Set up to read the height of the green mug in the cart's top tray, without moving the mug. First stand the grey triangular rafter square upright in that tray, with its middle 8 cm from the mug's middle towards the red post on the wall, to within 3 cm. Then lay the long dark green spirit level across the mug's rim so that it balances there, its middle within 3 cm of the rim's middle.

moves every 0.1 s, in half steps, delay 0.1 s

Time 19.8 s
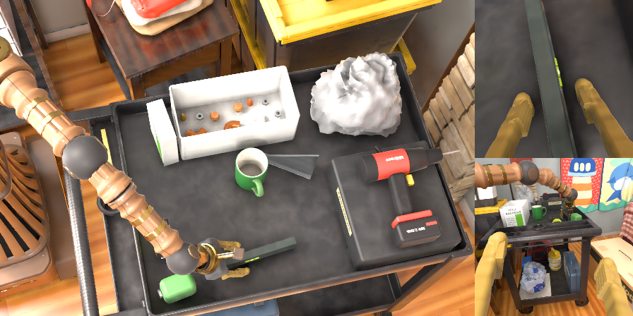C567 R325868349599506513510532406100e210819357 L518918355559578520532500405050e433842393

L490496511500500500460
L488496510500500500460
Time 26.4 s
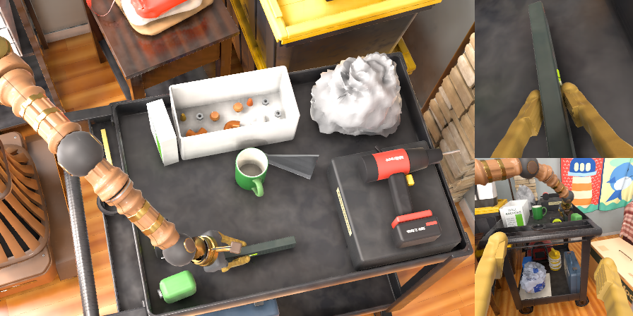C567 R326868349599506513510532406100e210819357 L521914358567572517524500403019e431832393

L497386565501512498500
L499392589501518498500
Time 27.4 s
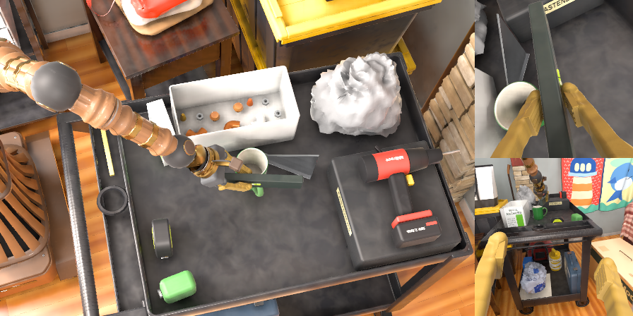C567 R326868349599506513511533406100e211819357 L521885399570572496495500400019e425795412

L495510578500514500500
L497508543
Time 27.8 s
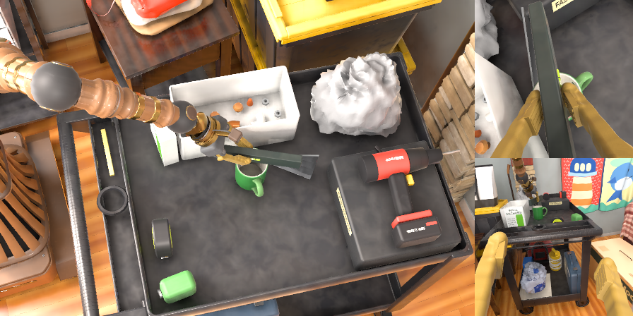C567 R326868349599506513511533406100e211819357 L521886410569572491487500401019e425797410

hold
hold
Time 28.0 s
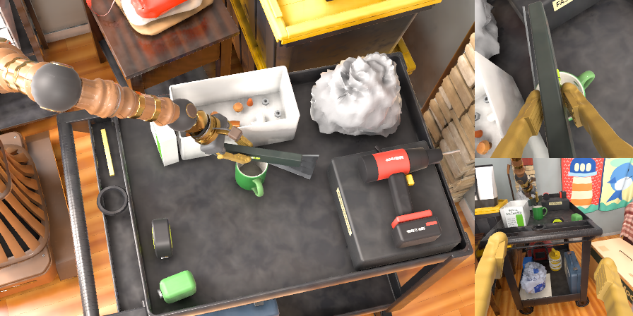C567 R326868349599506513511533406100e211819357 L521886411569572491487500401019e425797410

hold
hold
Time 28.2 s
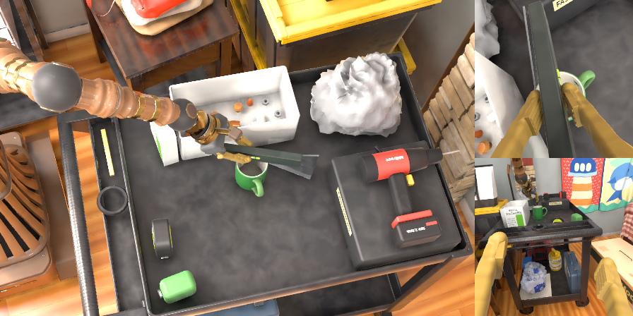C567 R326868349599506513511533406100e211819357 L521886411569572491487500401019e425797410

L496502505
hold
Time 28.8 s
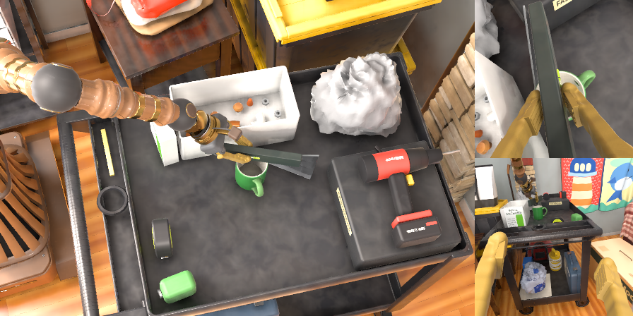C567 R326868349599506513511533406100e211819357 L521886411569572491487500401019e425797410

L496538503
L496536503
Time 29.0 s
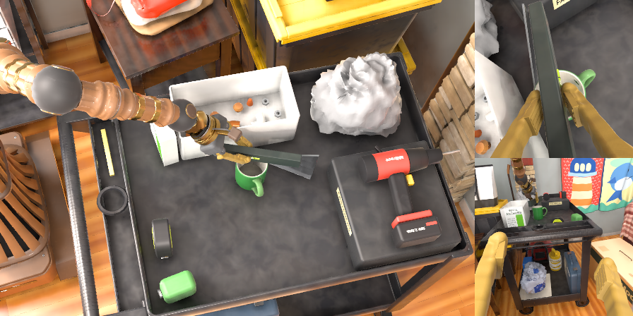C567 R326868349599506513511533406100e211819357 L521888411569572491487500401019e426799408

L496530503
L496522503
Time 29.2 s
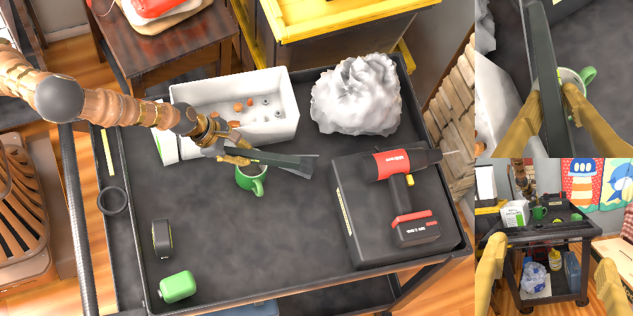C567 R326868349599506513511533406100e211819357 L521891411569572491487500401019e426802406

hold
hold
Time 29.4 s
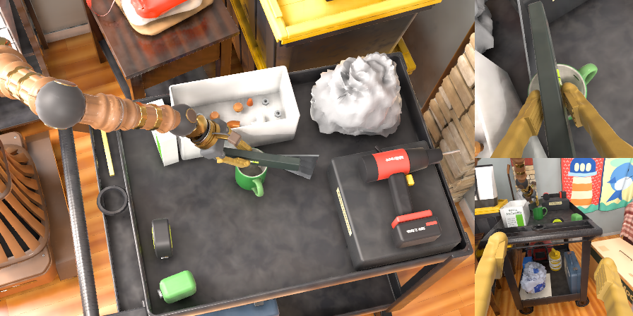C567 R326868349599506513511533406100e211819357 L521893411569572491487500401019e427805404

hold
R496500503
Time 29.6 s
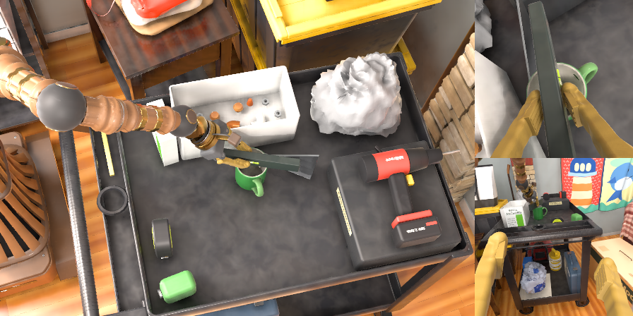C567 R326868349599506513511533406100e211819357 L521894411569572491487500401019e427805404

hold
hold
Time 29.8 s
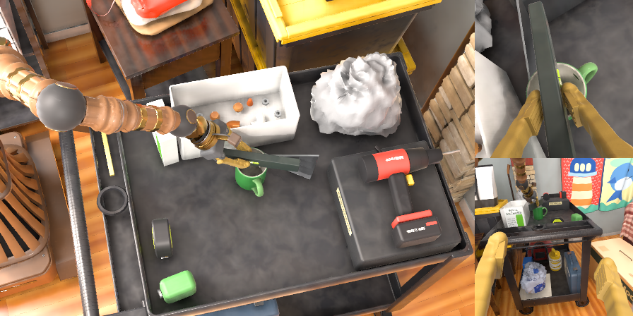C567 R326868349599506513511533406100e211819357 L521894411569572491487500401019e427805404

L498502504500500500517
hold
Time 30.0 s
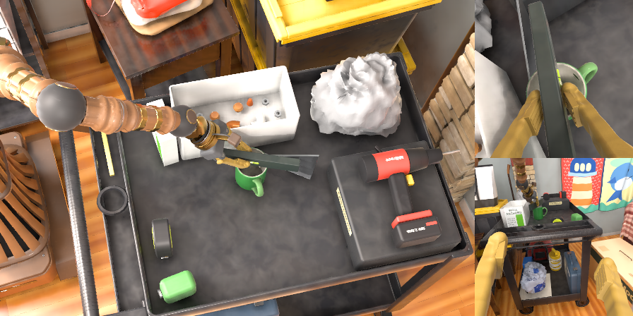C567 R326868349599506513511533406100e211819357 L521894411569572491487500401019e427805404

hold
hold
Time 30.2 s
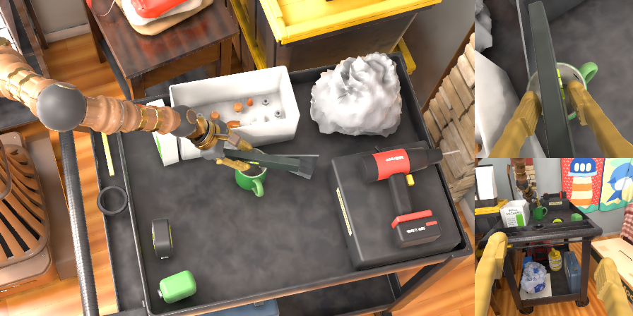C567 R326868349599506513511533406100e211819357 L521894411569572491487500401036e427805403

L491490505
L484474506
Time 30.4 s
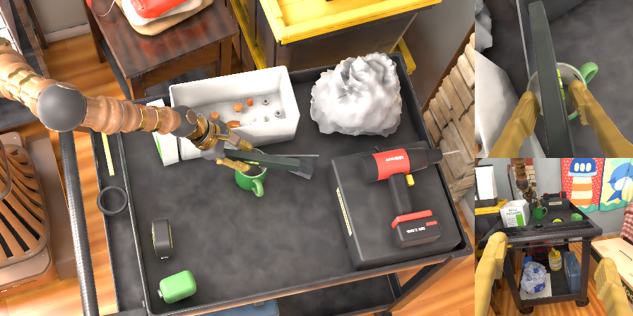C567 R326868349599506513511533406100e211819357 L521894411569572491487500401036e427805403

L472446507
L460418509
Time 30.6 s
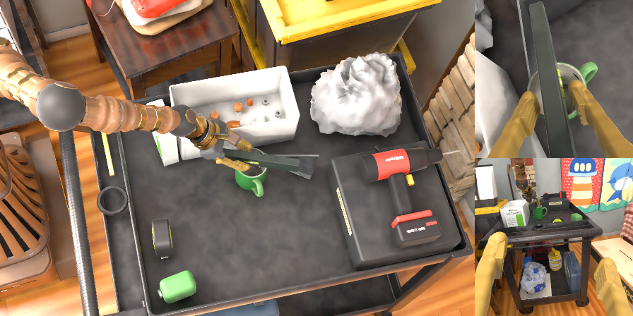C567 R326868349599506513511533406100e211819357 L520892411569572491487500401036e425802404

L450396511500500500540
L442384514500500500540
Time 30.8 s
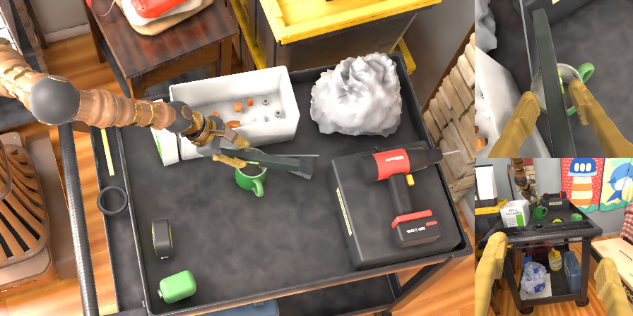C567 R326868349599506513511533406100e211819357 L517885411569572491487500401036e421795408

L443382512500500500540
L446386511500500500532e470398694
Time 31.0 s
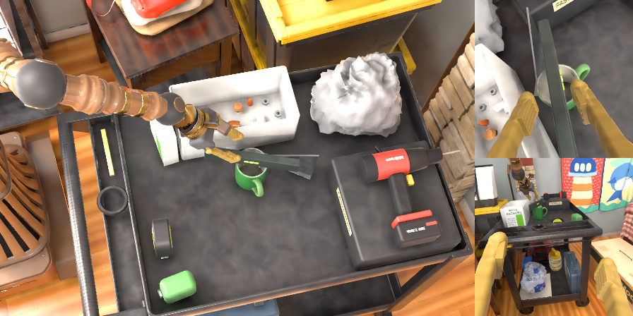C567 R326868349599506513511533406100e211819357 L514879412569572491487500401047e418790411

L458408508e486428684
R498498504 L471444506e503466631
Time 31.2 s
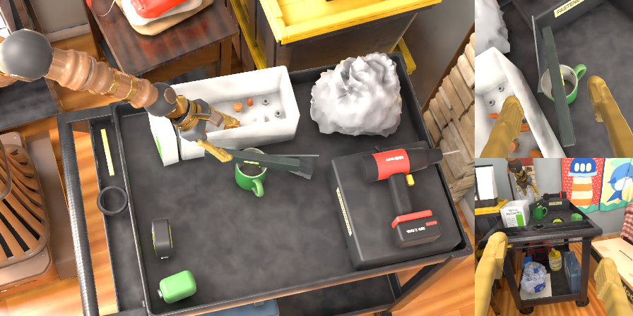C567 R326868349599506514511533406100e211819357 L510869412569572491488500401076e413781423

Le513494560
Le518506513
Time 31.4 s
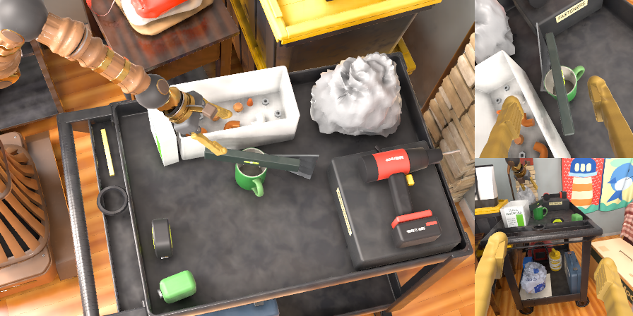C567 R325868349599506514511532406100e211819357 L507863413569571491488500401076e411776437

L498498504e517510493
Le518510486
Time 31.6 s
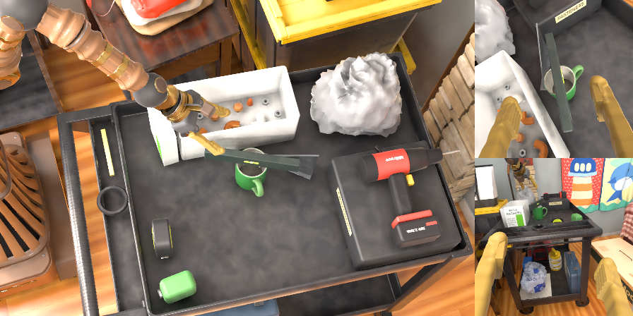C567 R326868349599506513511533406100e211819357 L507862413569572491487500401079e411775441

hold
hold
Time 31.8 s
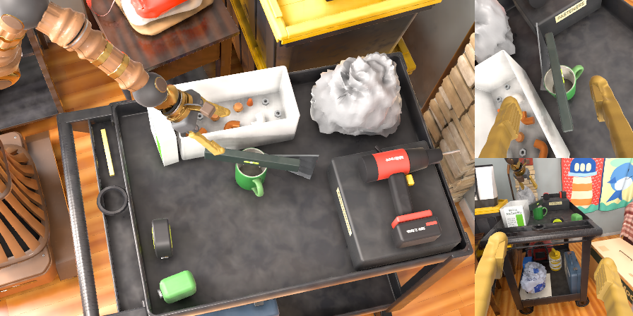C567 R326868349599506513511533406100e211819357 L507862413569572491487500401079e411775441

hold
hold
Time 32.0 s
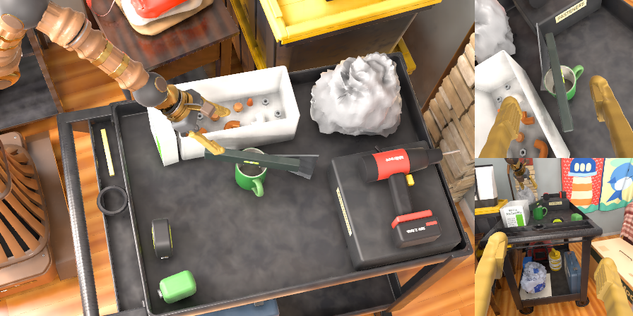C567 R326868349599506513511533406100e211819357 L507862413569572491487500401079e411775441

hold
hold
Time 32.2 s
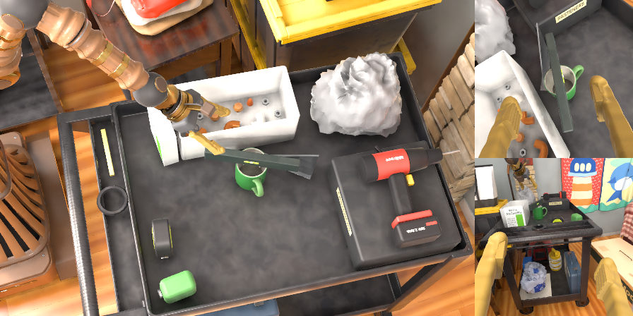C567 R326868349599506513511533406100e211819357 L507862413569572491487500401079e411775441

L501500503
hold
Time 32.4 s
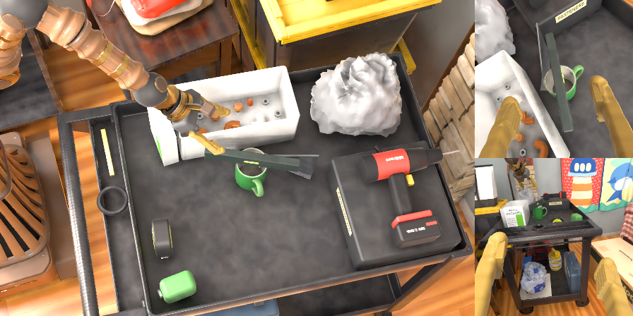C567 R326868349599506513511533406100e211819357 L507862413569572491487500401079e411775441

hold
hold
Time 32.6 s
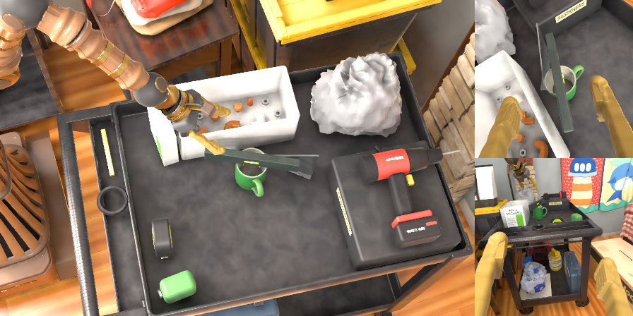C567 R326868349599506513511533406100e211819357 L507862413569572491487500401079e412775441

hold
hold
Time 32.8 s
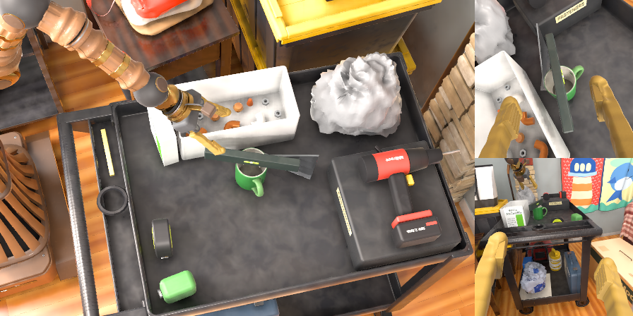C567 R326868349599506513511533406100e211819357 L507862413569572491487500401079e412775441

hold
hold
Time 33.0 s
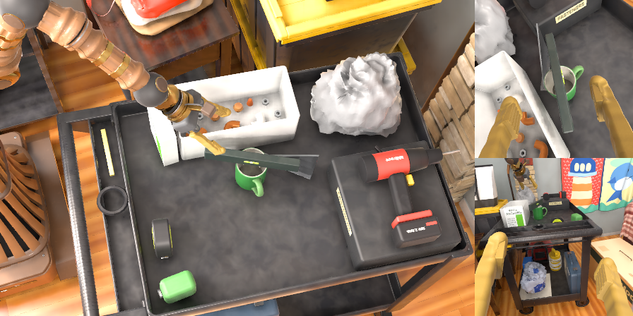C567 R326868349599506513511533406100e211819357 L507862413569572491487500401079e412775441

hold
hold
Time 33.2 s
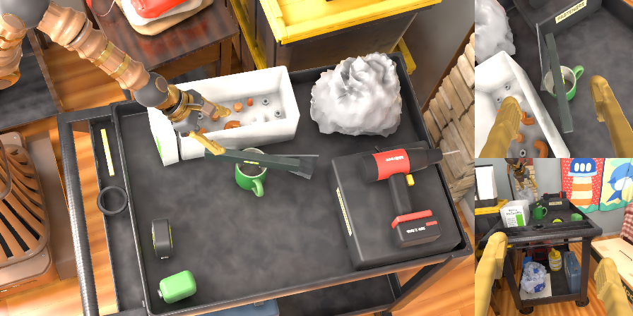C567 R326868349599506513511533406100e211819357 L507862413569572491487500401079e412775441

hold
hold
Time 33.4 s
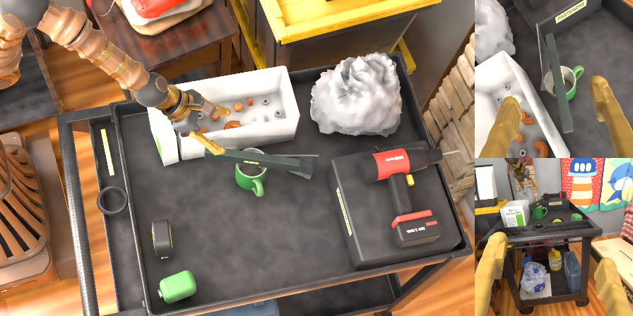C567 R326868349599506513511533406100e211819357 L507862413569572491487500401079e412775441

hold
hold
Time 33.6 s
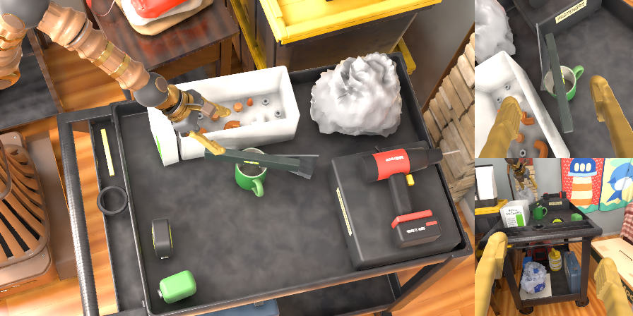C567 R326868349599506513511533406100e211819357 L507862413569572491487500401079e412775441

hold
hold
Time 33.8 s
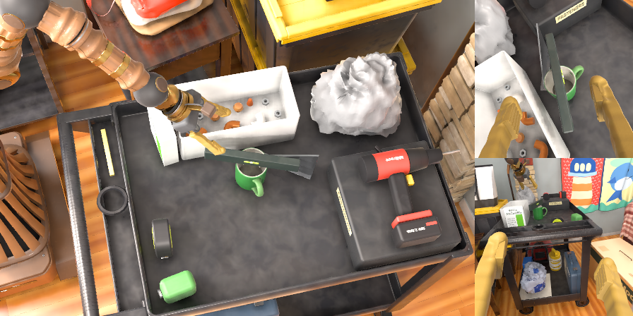C567 R326868349599506513511533406100e211819357 L507862413569572491487500401079e412775441

hold
hold
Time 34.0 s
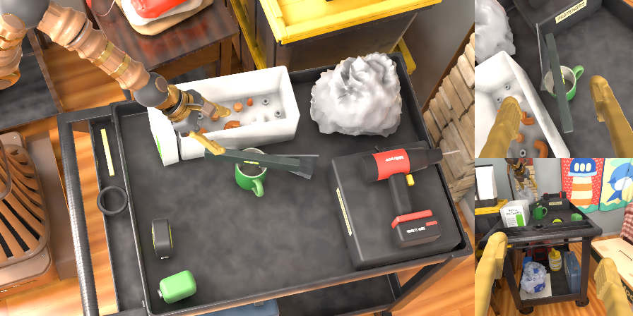C567 R326868349599506513511533406100e211819357 L507862413569572491487500401079e412775441

done
